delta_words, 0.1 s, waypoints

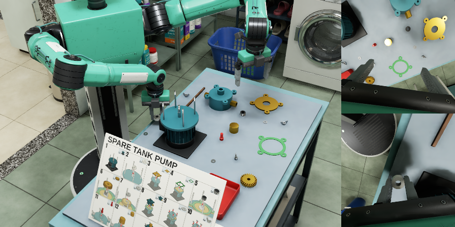R -99 1070 1355, 0 100 0, 100 0 -1, 28. L 270 862 1302, 0 100 0, 93 0 37, 110. Base. Camera 1123, -2 61 79, 100 4 0

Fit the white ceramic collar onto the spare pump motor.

R right 1 up 60 near 2 tipaway 0 close 10 L left 1 away 1 tipaway 0 B500500500
